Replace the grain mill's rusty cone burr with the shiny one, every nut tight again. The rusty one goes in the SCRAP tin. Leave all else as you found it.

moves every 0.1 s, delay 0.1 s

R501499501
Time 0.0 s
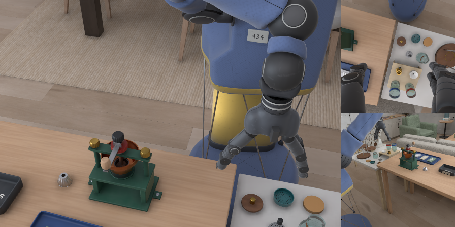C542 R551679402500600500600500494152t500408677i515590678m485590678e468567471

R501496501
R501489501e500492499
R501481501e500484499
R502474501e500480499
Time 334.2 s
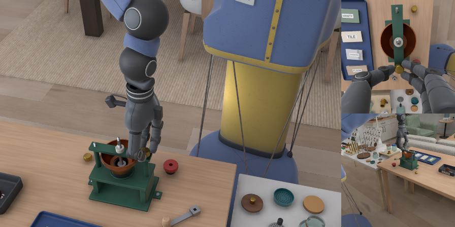C542 R482688421500600500550500587015t500480675i515518678m485517677e423566506

R500499501500548500500e493513499
R500498502500548500500
R501498502501548500500
R501498502501548500500e495511499
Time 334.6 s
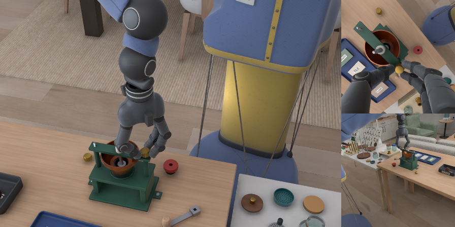C542 R482688422500600500592500540014t500481675i515518678m485517677e421570506

R501498502500547501500
R501498502500547501500
R502498502500547500500e495511500
R502498502500548500500
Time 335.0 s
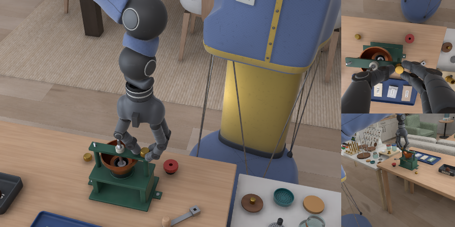C542 R482688422500600500593500462014t500481675i515518678m485517677e418576506

R502498502500547500500e496510499
R502498502500547500500
R503498502500547500500e496510499
R503498501500546500500
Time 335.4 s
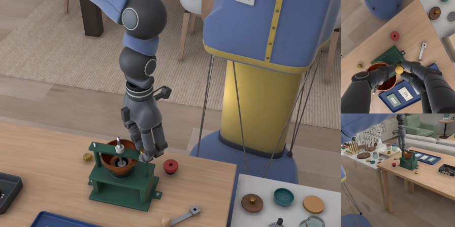C542 R482688423500600500553500415014t500481675i515518678m485517677e417579506

R503498501500545500500
R503498501500542500500e502496500
R503498501500535500500e509479501
R502498501500525500500e510476502
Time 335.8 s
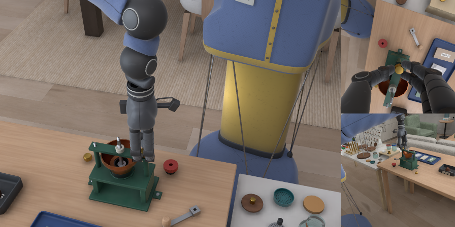C542 R482688423500600500486500401014t500481675i515517677m485517678e418577506

R502498501500513500500
hold
R501498501
Ri500494498
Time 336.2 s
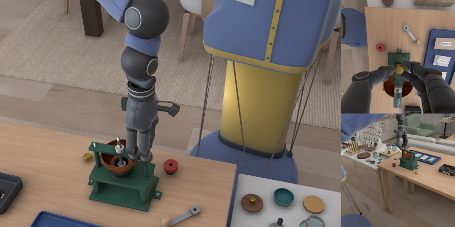C542 R483688423500600500474500403014t500481675i515517677m485518678e419574506

Rt500505498i500497499m500495498
Rt500501500i500499500m500499500e503495500
Rt500499500i500501500m500501500e505491500
R501497501500499500500t500497500i500502500m500502500e505491500
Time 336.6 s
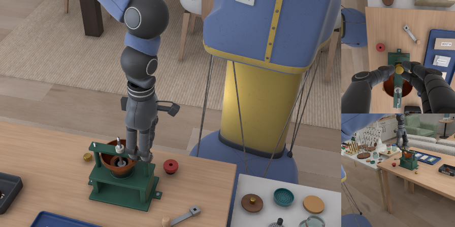C542 R483688423500600500475500403016t500480676i515519678m485519678e420571506

R501497501500496500500i500502500m500503500e504491501
R501497501500487500500t500498500e504492501
R500498501500475500500
R500498500500464500500i500500499
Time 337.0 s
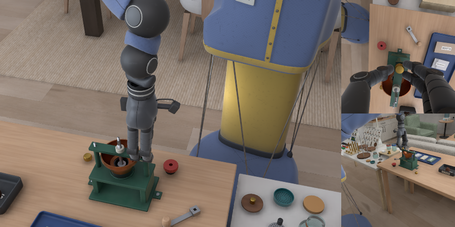C542 R482687423500600500495500400021t500478675i515521678m485522678e422567507

R500498500500457500500i500500499e504492501
R500498500500455500500e502497500
R501498500500455500500
R500499500500455500500i500501500m500501500
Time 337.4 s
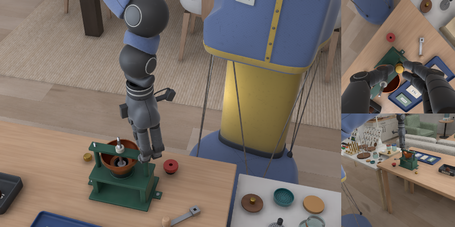C542 R482687423500600500550500413021t500478675i515521677m485522678e423565507

R500499499500453500500t500499500e505492500
R501498499500452500500t500499501
R502498499500452500500t500498501i500501501e507489500
R501499499500452500500
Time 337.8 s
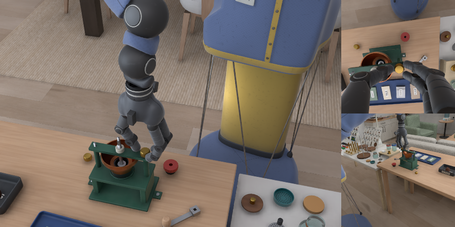C542 R482687422500600501597500475023t500477676i515522678m485523678e427560507

R501498499499451500500m500501500e507489500
R501499500500451500500t500499500i500501500
R502498499500451500500e509489499
R502499499500451500500
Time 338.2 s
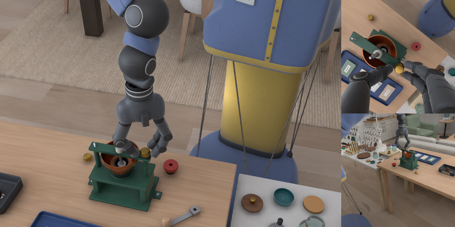C542 R482687422500600501592500538025t500476676i515523678m485523678e429556507

R502498499500450500500e510488499
R502498500500450500500
R503498500499451500500e511488499
R503499501500451499500
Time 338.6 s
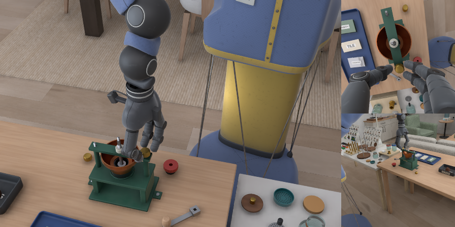C542 R482687421500600500542500591026t500475676i515524678m485524678e434550507

R503499501500450500500e512488499
R502499501500451500500
R503498501500451500500e512488499
R503498501500451499500
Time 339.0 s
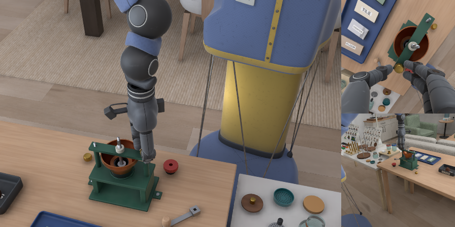C542 R483687421500600500461499592026t500475676i515524678m485524678e441543507

R503499502500450499500e513488499
R501499502499451500500
R501498501499451500500
R501498502500450500500e516488498
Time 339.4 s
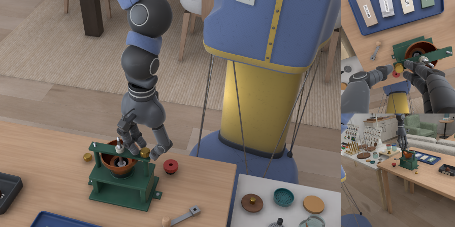C542 R483687422500600500409500540026t500475676i515524678m485524678e447537507

R502498502500451500500
R502499502500452500500
R501499502500456500500t500504500i500495500m500495500e505497499
R501499501500464500500e491508500
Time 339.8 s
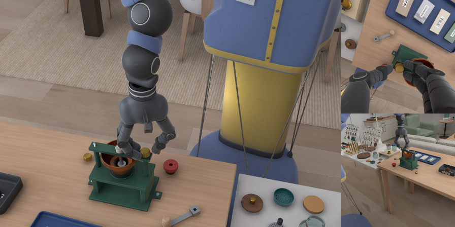C542 R483687422499600500404500471025t500476676i515523678m485523678e454532507

R500500501500476500500t500504500i500495500m500495500e481515500
R501501501500488499500t500504500i500499500m500496500e483515499
R502500501500500500500t500502499i500498499m500498499e482516499
R503499500500514501500t500505498i500496498m500497498e475525498
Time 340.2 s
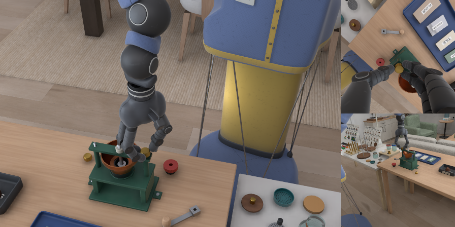C542 R483688423500600500413500450017t500480677i515520678m485518678e448536507

R502499499500526500500t500507497i500493497m500495497e463538498
R501499499500538500500t500507497i500492497m500493497e458547498
R501499499500547500500t500508497i500492497m500491497
R501498499500550501500i500493498
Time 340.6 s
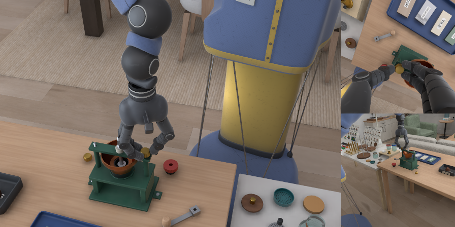C542 R483688422500600500400500493014t500481676i515518677m485518677e434550507

R502497499500550501500t500509497
R502498500500550500500
R501498500500550500500e492514498
R500498500501549500500
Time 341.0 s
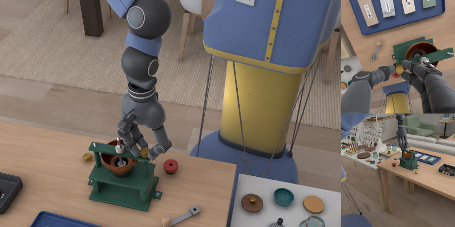C542 R483688422500600500429500570014t500481676i515518677m485518677e427560507

R500498500501549501500
R500498500500549501500e493513497
R500498500500550501500
R500498501500548500500e495509499
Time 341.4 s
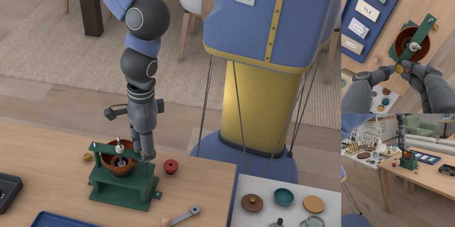C542 R482688421500600500495500600014t500481676i515517677m485518678e424565506

R500498501500545500500e499503500
R501498501500545500500
R501498501500548500500e495511499
R500498501500549500500
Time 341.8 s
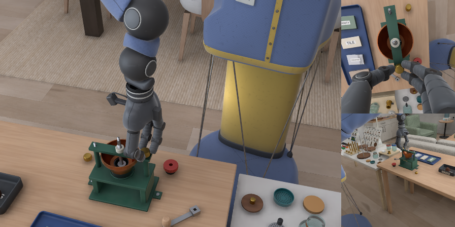C542 R482688421500600500553500585014t500481676i515517677m485518677e423566506

R501498501500548501500
R501498501501548500500e494512498
R501498502501548500500
R501498502500547500500e494511500
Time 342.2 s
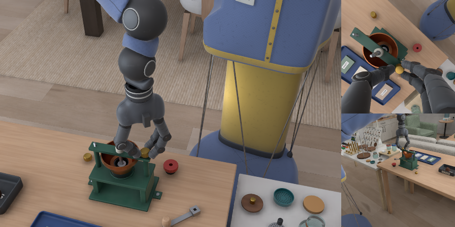C542 R481688422500600500598500520014t500481676i515517678m485518678e420572506

R501498502500547500500
R502498502500547500500e495511500
R502498501500548500500
R502498501500547500500
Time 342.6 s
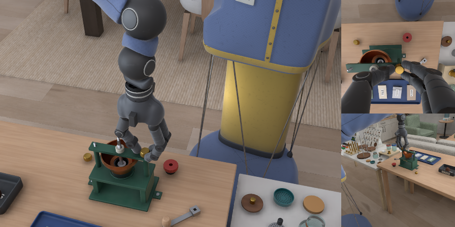C542 R482688423500600500587500451014t500481676i515517677m485518678e418576506

R502498501500547500500e496510499
R502498501500547500500
R503498501500547501500e498508498
R503498501500546500500
